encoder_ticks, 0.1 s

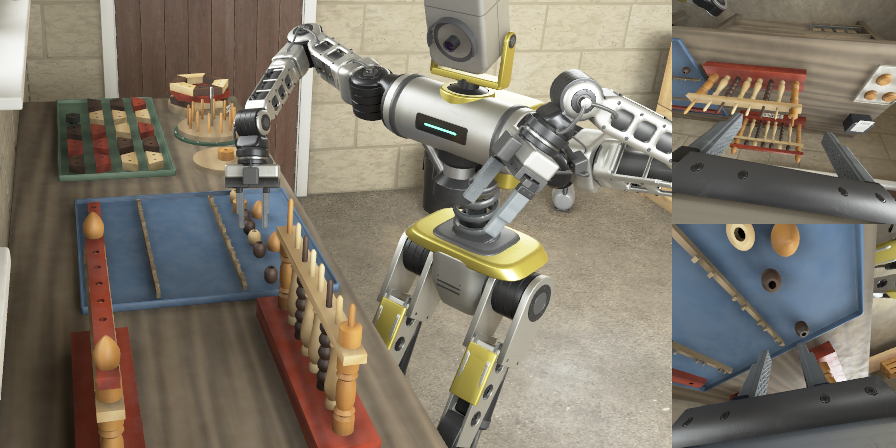R joints 73 112 -98 135 93 -46 -25, 265 -340 116, 27 34 -90, -67 74 8, 38. L joints -16 100 52 122 116 -81 4, 367 274 395, 41 -34 -85, 64 77 0, 110. Torso joints 395. Base. Camera 1392 913 918, -67 -61 -43, -69 72 6
2876,3326,930,3585,3103,1525,1759,38,1861,3188,2637,3433,3373,1125,2088,110,395,0,0,2048

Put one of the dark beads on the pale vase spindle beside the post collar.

2834,3399,852,3598,3011,1601,1730,38,1860,3188,2636,3433,3373,1126,2088,110,395,0,0,2048
